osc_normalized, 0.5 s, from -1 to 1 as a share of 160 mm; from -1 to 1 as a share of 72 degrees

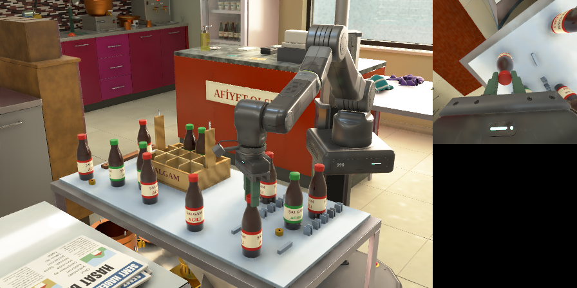R 613 -441 175, 0 1 -100, -95 -30 0, 28. Base. Camera 1703 -574 724, -94 4 -34, 5 100 -2

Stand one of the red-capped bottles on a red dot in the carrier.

[-0.014, -0.007, 0.178, 0.000, 0.000, 0.000, 1.00, 0.000, 0.000, 0.000]
